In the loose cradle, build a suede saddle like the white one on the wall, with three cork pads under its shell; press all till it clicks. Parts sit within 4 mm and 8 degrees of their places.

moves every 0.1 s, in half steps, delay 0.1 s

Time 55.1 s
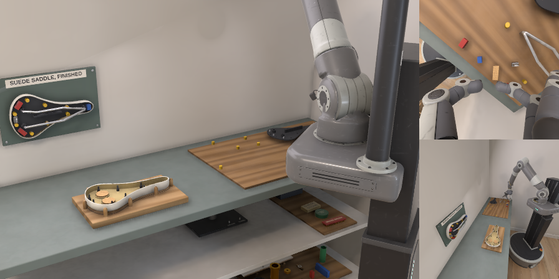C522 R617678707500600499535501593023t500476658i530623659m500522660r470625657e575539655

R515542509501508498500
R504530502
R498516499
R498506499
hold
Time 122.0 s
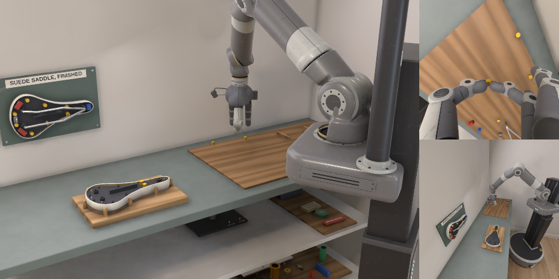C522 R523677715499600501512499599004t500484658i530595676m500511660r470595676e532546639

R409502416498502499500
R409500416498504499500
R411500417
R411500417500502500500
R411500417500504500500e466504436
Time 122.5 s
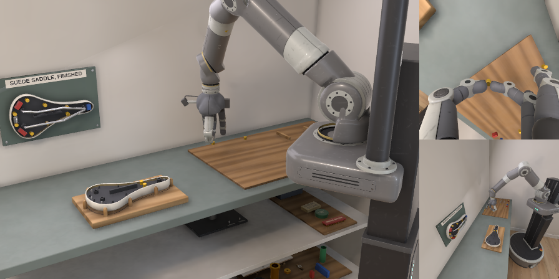C522 R498677692500600500515499599004t500484658i530595676m500511660r470595676e521543622

R410500419e466506436
R408500418497502501500e470508440
R411500417497504501500
R410500419
R410500419500502500500
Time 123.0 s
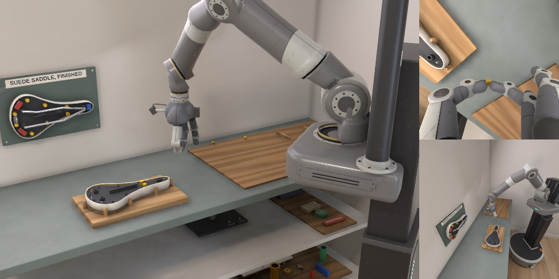C522 R473677669500600500518500598004t500484658i530595676m500511660r470595676e513545605

R411500417500502500500
R411500417499504502500
R411500417
R411500417500502500500
R408500418500504500500
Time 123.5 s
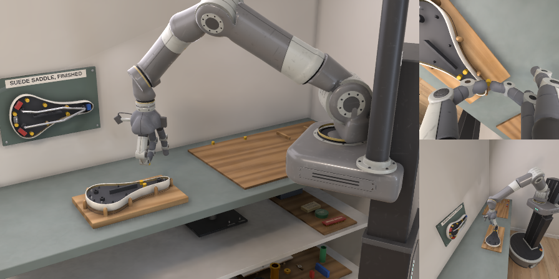C522 R445677644500600500521500598004t500484658i530595676m500511660r470595676e505552587

R416504424
R431510435499502502500
R450516455
R475520477
R492518494
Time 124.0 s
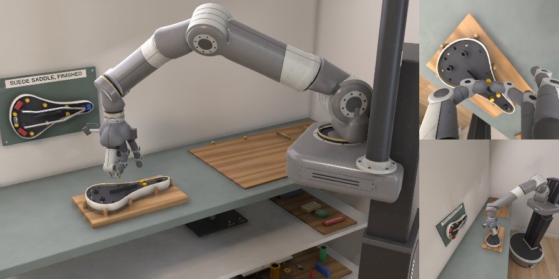C522 R429680628501600500523500597004t500484658i530595676m500511660r470595676e500562581

R498510499
hold
R500500500
hold
hold
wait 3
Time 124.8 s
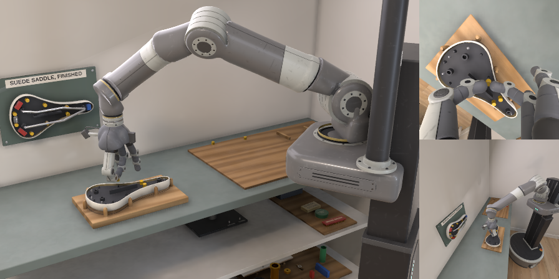C522 R428681628500600500523500597004t500484658i530595676m500511660r470595676e499562581

hold
R502512501
R502522501
R502524501
R500520500
R500512500
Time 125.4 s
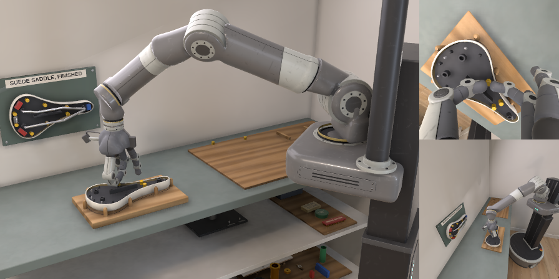C522 R429686628500600500523500597004t500484658i530595676m500511660r470595676e498565581

hold
hold
Rt500505497i500499500m500493497
Rt500502499m500498499
Rt500499500i500501500m500501500
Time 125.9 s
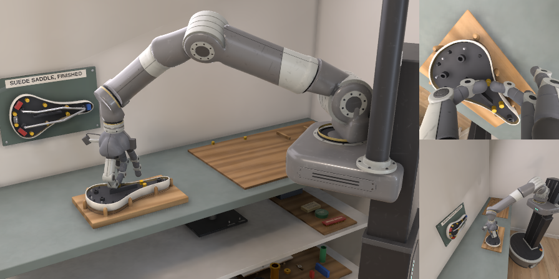C522 R429687628500600500523500597004t500484658i530595676m500512660r470595676e498565582

Rt500498500i500501500m500502500
Rt500496500m500504500
Rt500497500i500508496m500504500r500508496
Ri500517491m500503500r500519490
Ri500519488r500520488
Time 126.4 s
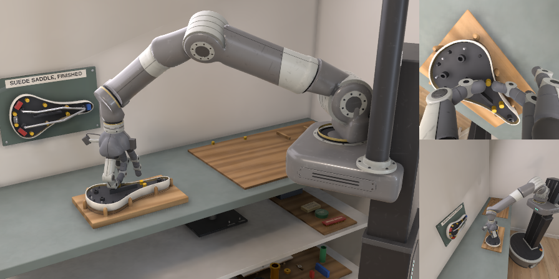C522 R429687628500600500523500597011t500481658i530604672m500516660r470604672e498565582

Ri500516489r500517488
R500492500i500513490r500512491
R500484500r500508494
R501484503503502499500i500505496r500504497
R502492505r500501499
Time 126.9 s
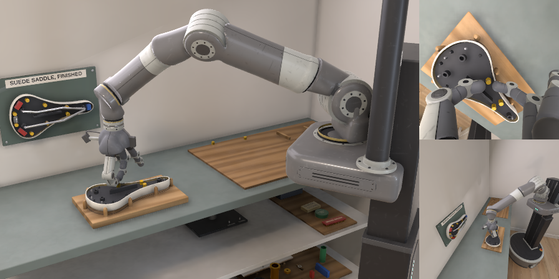C522 R429684629500600501524499597012t500481658i530624658m500516660r470624658e499564581

R504498515505500498500i500501499r500501499
R506500525508498497500t500501500
R505506518507500499500r500502498
R501514507i500502498
R500522500i500503497
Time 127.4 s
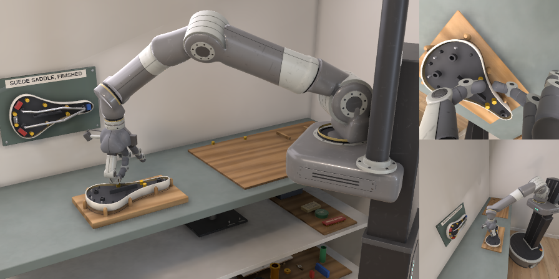C522 R430685633501600505524495597012t500481658i530622659m500516660r470623659e498565580

R499526497
R500532496t500498502r500503497e492522494
R501538498e490526493
R503536499t500495506i500504496
Rt500493508
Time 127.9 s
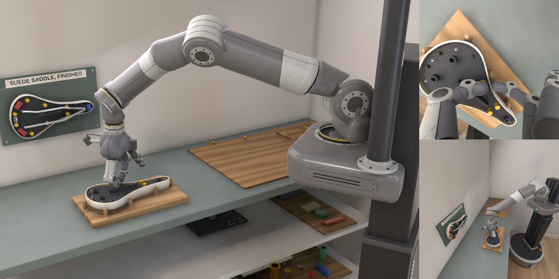C522 R429688631500600505524496597006t500486651i530622659m500516660r470622659e497567580

R504518506t500491510
R504502506t500490511
R504486506t500489512
R503474503501498498500t500490510
R500466500496498500500
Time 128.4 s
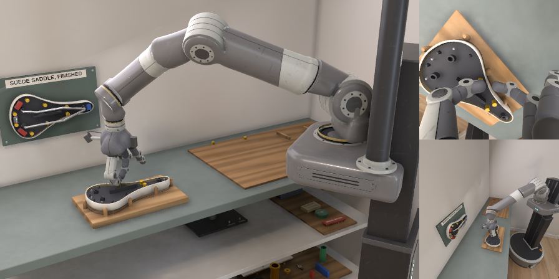C522 R429684633501600505524495597015t500477662i530622659m500516660r470622659e498565580

R501464503490500502500t500500499
R503476503t500505495
R501488503
Rt500504497
Rt500502498
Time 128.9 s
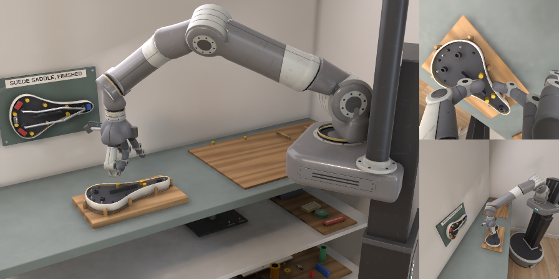C522 R429679633500600500524500597013t500480659i530622659m500516660r470622659e500561582

hold
R500500500
hold
hold
hold
R509494509500504500500t500498500m500502500
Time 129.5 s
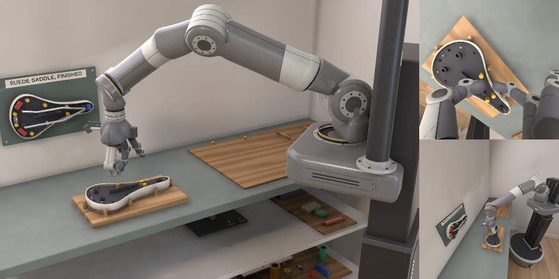C522 R429679633500600500524500597012t500481658i530622659m500516660r470622659e500561582

R520488523500510500500
R538488542500520500500
R554494560500528500500
R566498577500536500500
R575500585500540500500
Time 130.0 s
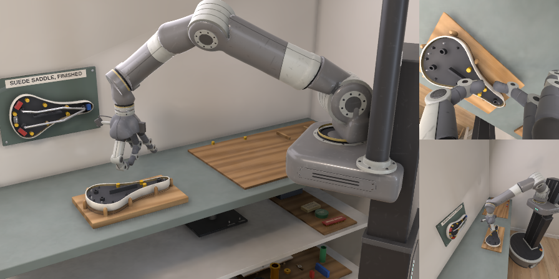C522 R439677643500600500540500591015t500479658i530622659m500518660r470622659e502557587

R580500590500542500500
R580498590500542500500
R578500589500542500500e503500537
R578500589500542500500
R579500587501542498500
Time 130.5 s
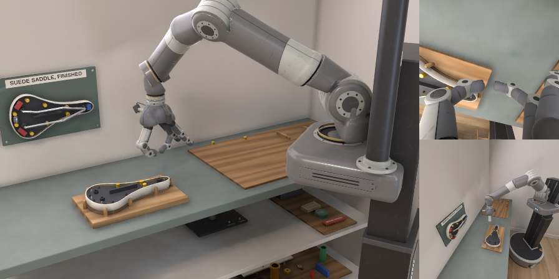C522 R461677668500600500573500568015t500479658i530622659m500518660r470622659e504555597

R580500590501540498500
R580502588500540500500
R580500590500542500500
R578498589500542500500
R578500589500542500500
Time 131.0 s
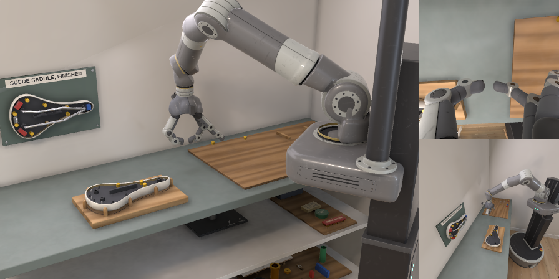C522 R483677692500600500594500533015t500479658i530622659m500518660r470622659e506557613

R579500587501542498500
R579500587501540498500
R579500587502540501500
R578500589502542501500e516534565
R578500589500542500500
